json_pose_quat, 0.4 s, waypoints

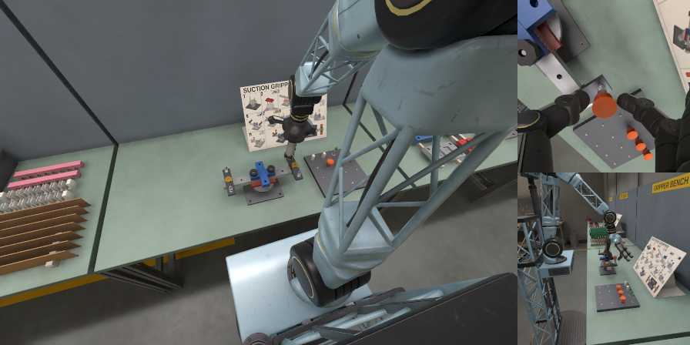R 490 -103 165, 8 -4 -100, 79 -60 9, 35, tips 0 -30 175, 30 111 168, 0 28 178, -30 110 169. Base. Head -17 54. Camera 10 182 755, 56 -17 -81, -29 -96 0
{"arm": {"position": [0.490, -0.103, 0.165], "rotation": [0.037, 0.894, 0.445, 0.029], "gripper": 0.035, "thumb": [0.000, -0.030, 0.175], "index": [0.030, 0.111, 0.168], "middle": [0.000, 0.028, 0.178], "ring": [-0.030, 0.110, 0.169]}, "base": [0.000, 0.000, 0.000], "head": [-0.296, 0.941]}

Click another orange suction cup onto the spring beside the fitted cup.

{"arm": {"position": [0.489, -0.112, 0.194], "gripper": 0.038, "thumb": [0.000, -0.032, 0.175], "index": [0.030, 0.122, 0.159], "middle": [0.000, 0.030, 0.178], "ring": [-0.030, 0.123, 0.159]}}
